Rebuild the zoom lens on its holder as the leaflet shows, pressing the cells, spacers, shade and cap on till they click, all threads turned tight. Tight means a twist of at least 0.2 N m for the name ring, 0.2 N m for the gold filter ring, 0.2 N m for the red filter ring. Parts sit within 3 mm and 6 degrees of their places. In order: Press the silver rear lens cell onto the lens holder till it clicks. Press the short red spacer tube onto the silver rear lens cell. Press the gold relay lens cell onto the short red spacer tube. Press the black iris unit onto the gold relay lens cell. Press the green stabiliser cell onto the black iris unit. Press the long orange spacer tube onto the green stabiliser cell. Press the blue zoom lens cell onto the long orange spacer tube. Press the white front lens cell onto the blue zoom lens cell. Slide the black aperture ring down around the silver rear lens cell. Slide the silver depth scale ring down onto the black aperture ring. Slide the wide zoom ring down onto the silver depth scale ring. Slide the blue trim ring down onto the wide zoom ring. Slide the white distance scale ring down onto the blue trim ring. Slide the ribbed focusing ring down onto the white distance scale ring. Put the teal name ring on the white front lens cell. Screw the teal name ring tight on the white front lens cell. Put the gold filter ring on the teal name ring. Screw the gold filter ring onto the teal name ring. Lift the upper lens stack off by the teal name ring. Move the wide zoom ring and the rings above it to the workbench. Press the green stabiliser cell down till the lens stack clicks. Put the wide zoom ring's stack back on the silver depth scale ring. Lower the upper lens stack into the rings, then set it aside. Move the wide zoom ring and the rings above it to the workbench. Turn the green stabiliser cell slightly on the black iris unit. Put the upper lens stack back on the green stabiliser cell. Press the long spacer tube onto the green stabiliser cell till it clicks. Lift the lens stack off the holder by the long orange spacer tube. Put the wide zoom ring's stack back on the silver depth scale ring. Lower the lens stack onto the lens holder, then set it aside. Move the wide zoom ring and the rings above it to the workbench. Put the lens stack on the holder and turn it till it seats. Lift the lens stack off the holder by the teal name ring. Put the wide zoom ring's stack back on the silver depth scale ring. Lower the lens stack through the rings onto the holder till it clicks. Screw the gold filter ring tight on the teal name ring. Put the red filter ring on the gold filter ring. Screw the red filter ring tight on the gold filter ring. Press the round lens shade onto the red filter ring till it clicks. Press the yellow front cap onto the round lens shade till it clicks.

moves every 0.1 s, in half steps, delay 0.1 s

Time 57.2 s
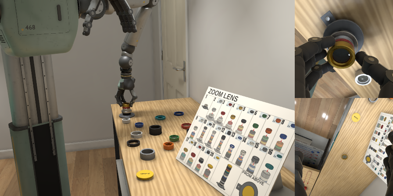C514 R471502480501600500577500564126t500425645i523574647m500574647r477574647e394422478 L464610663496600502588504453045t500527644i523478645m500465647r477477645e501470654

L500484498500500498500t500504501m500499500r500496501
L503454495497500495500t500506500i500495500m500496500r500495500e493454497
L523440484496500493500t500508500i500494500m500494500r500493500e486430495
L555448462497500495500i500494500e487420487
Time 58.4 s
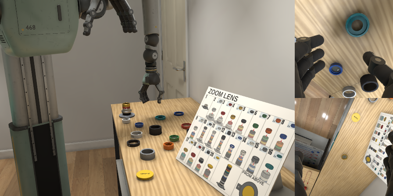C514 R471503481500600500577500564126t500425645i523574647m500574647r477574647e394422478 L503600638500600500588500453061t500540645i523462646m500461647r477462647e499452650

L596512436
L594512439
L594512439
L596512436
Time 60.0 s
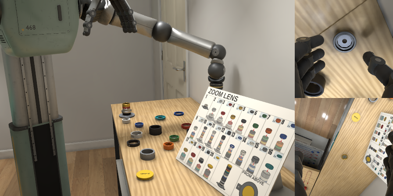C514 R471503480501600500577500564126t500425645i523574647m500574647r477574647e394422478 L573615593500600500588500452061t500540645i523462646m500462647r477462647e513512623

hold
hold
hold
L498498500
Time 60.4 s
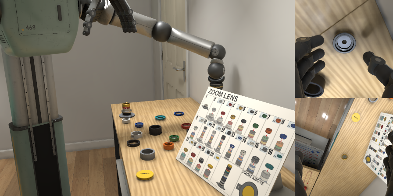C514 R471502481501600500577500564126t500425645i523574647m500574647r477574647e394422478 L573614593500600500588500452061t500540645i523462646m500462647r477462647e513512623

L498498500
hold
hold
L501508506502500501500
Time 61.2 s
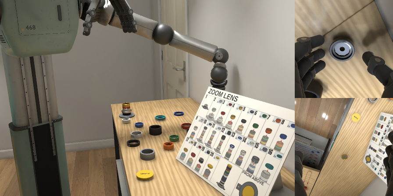C514 R471503480501600500577500564126t500425645i523574647m500574647r477574647e394422478 L575620594497600501588503452058t500538645i523462646m500462647r477463647e514514615

L496516501t500498500i500501500m500502500r500502500
L494508501t500489498i500506499m500506499r500506499
Lt500499500i500501500m500501500r500501500
Lt500497500i500502500m500502500r500502500
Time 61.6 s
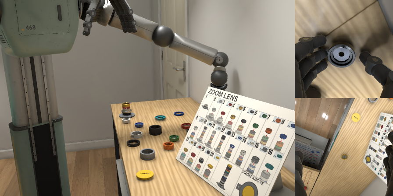C514 R471502481501600500577500564126t500425645i523574647m500574647r477574647e394422478 L575623594497600501588503452047t500532644i523467646m500467646r477467646e514516612

Lt500501501
Lt500496501i500505501m500505501r500504501
Lt500493500i500508500m500508500r500508500
Lt500490500i500511500m500511500r500511500
Lt500499500i500505500m500502500r500505500
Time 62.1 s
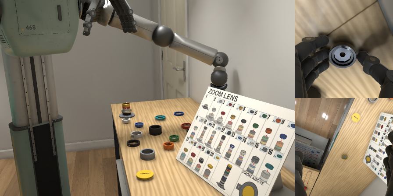C514 R471503481501600500577500564126t500425645i523574647m500574647r477574647e394422478 L575623594497600501588503452044t500530645i523469647m500469647r477469647e514516612

Lt500501500i500505500m500500499r500505500
Lt500498499i500499500m500503499r500499500
Lt500487497i500505499m500509498r500505499
Lt500476492i500510497m500514497r500510497
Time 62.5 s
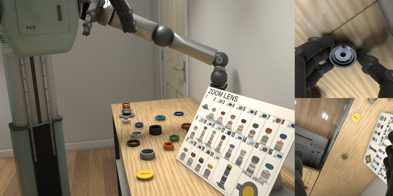C514 R471503481501600500577500564126t500425645i523574647m500574647r477574647e394422478 L575623594497600501588503452040t500529645i523477646m500471647r477477647e514516612

Lt500469487i500515495m500519495r500515495
Lt500473488i500511496m500522494r500512496
Lm500524493r500513495
Lt500475490i500508498r500513496
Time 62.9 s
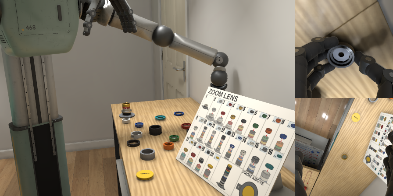C514 R471503481500600500577500564126t500425645i523574647m500574647r477574647e394422478 L575623594497600501588503452036t500523644i523483645m500469647r477480646e514516612

Lt500476490
Li500507498r500512496
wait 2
Lt500477491m500523494
L492494502r500511497
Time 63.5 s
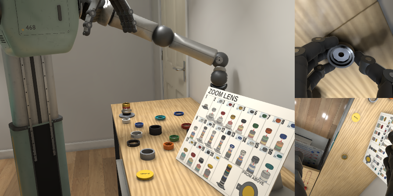C514 R471503481501600500577500564126t500425645i523574647m500574647r477574647e394422478 L575623594497600501588503452036t500523644i523483645m500469647r477480646e514516612

hold
hold
hold
hold
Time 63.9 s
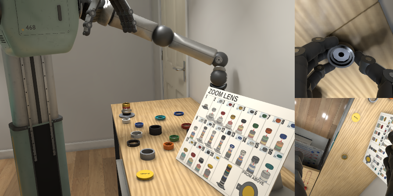C514 R471502481501600500577500564126t500425645i523574647m500574647r477574647e394422478 L575623594497600501588503453036t500523644i523483645m500469647r477480646e514516613

L490464502500500498500t500478491i500506498
L482430512497500497500
L460420540497500497500
L439426562
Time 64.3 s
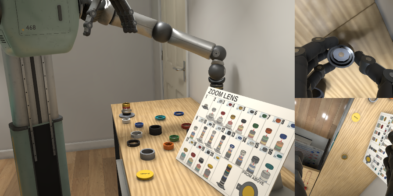C514 R471503480500600500577500564126t500425645i523574647m500574647r477574647e394422478 L573614596500600500588501453036t500523644i523483645m500469647r477480646e513512622

L426434577
L419444585
L414458588
L410472589
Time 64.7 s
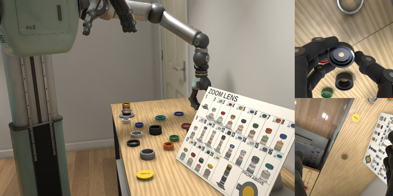C514 R471502481501600500577500564126t500425645i523574647m500574647r477574647e394422478 L558601613501600500588499452036t500523644i523483645m500469647r477480646e507490646

L407480592t500479492m500522494r500510496e477384516
L409486594
L408490598
L408490598
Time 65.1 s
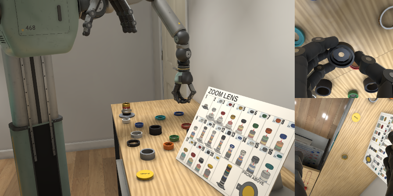C514 R471503480500600500577500564126t500425645i523574647m500574647r477574647e394422478 L541598630501600500588500452036t500523644i523483645m500469647r477480646e502463650

L413490593
L413492593
L411492593
L411490593
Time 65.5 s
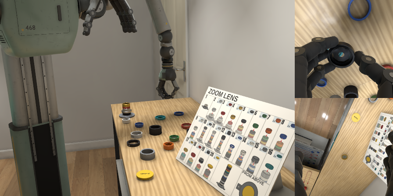C514 R471502481501600500577500564126t500425645i523574647m500574647r477574647e394422478 L520597653500600500588500452036t500523644i523483645m500469647r477480646e498451651

L411490593
L413492593
L413492591e491510514
L417492585
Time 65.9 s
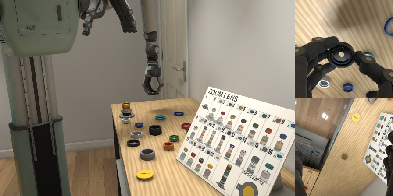C514 R471503481501600500577500564126t500425645i523574647m500574647r477574647e394422478 L501595674500600500588500452036t500523644i523483645m500469647r477480646e496449652

L432494570
L447494554
L471496532
L486498510
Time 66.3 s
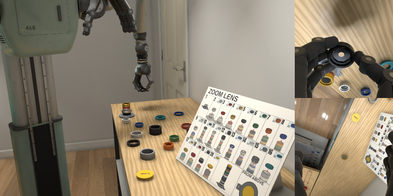C514 R471502481501600500577500564126t500425645i523574647m500574647r477574647e394422478 L488594688500600500588500452036t500523644i523483645m500469647r477480646e495453655

hold
hold
hold
hold
L499498502
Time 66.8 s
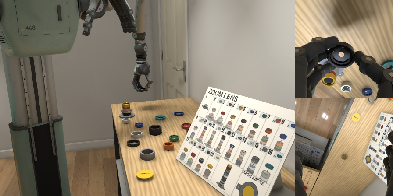C514 R471503481500600500577500564126t500425645i523574647m500574647r477574647e394422478 L487594688500600500588500452036t500523644i523483645m500469647r477480646e495454655

L499500502
hold
hold
hold
B500498500
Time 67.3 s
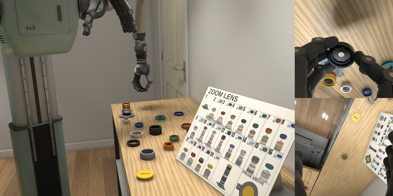C514 R471503481501600500577500564126t500425645i523574647m500574647r477574647e394422478 L487595688500600500588500452036t500523644i523483645m500469647r477480646e495454655

L498498500 B501488500
B503474500
B506460501
B507450501
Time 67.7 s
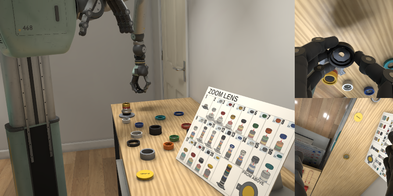C514 R467503477500600499577501564126t500425645i523574647m500574647r477574647e390422474 L483596684499600499588500452036t500523644i523483645m500469647r477480646e491454651

B508445500
B508445499
B507452500
B505462501
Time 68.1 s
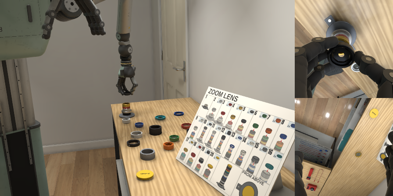C514 R450503458501600500577499564126t500425645i523574647m500574647r477574647e374422456 L467594666500600500588500452036t500523644i523483645m500469647r477480646e475453634

B503475501
B501490500
Lm500523493r500511497
hold
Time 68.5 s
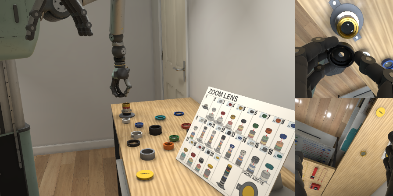C514 R443502450501600500577499564126t500425645i523574647m500574647r477574647e367422448 L459594658500600500588500452036t500523644i523483645m500469647r477480646e467454625

hold
hold
hold
hold
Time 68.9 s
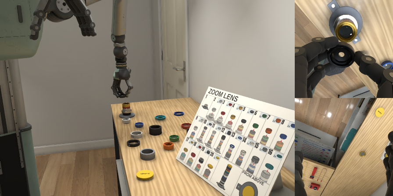C514 R445503451500600500577500564126t500425645i523574647m500574647r477574647e367422448 L460595659500600500588500452036t500524644i523483645m500470647r477481646e468454626

hold
hold
hold
L509506510504500507500
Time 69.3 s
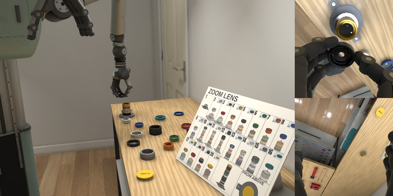C514 R444503451501600500577500564126t500425645i523574647m500574647r477574647e367422448 L460595659500600500588500452036t500524644i523483645m500470647r477481646e467454625

L516512517507500513500
L518520516504500509500
L516526517
L511530512
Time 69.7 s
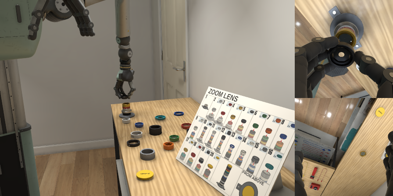C514 R444503451501600500577500564126t500425645i523574647m500574647r477574647e367422448 L463598662494600503588507452036t500524644i523483645m500470647r477481646e469457625

L504530507
L499524502502500500500t500480493
L498514500
L496510499m500522494r500510497
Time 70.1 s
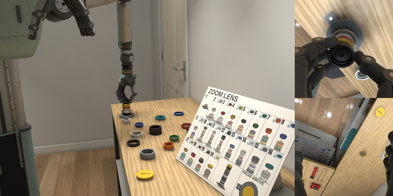C514 R444502451501600500577500564126t500425645i523574647m500574647r477574647e367422448 L465605663493600503588507452036t500524644i523483645m500470647r477481646e470463626

L496510499
L496508501
L498508500t500484495i500503499m500516496r500507497
L498508500t500495499i500501500m500506499r500503499
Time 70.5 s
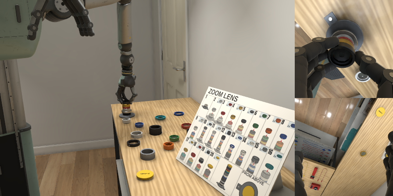C514 R444503450501600500577500564126t500425645i523574647m500574647r477574647e367422448 L465606663494600504588507452036t500524644i523484644m500470647r477481646e471465626

Lt500501500i500499500m500499500r500499500
hold
Lt500501500i500499500
R496498499 Li500499500m500499500r500499500
